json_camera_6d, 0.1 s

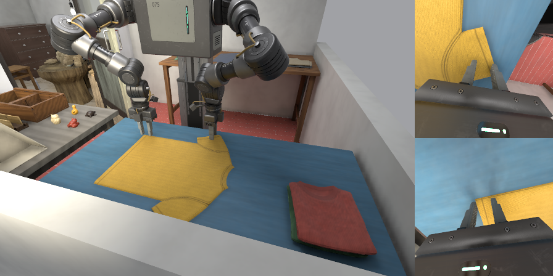R -280 -26 974, 1 84 54, 95 15 -26, 32. L 25 -15 949, 1 84 54, 30 -52 80, 32. Base. Camera 527, -1 -84 -54
{"right": {"position": [-0.280, -0.026, 0.974], "rotation": [0.301, -0.520, 0.799, 0.954, 0.152, -0.260], "gripper": 0.032}, "left": {"position": [0.025, -0.015, 0.949], "rotation": [-0.954, -0.154, 0.259, 0.301, -0.522, 0.798], "gripper": 0.032}, "base": [0.000, 0.000, 0.000]}

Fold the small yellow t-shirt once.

{"right": {"position": [-0.280, -0.019, 0.978], "rotation": [0.301, -0.520, 0.799, 0.953, 0.152, -0.260], "gripper": 0.032}, "left": {"position": [0.020, -0.011, 0.958], "rotation": [-0.954, -0.155, 0.257, 0.300, -0.521, 0.799], "gripper": 0.032}, "base": [0.000, 0.000, 0.000]}
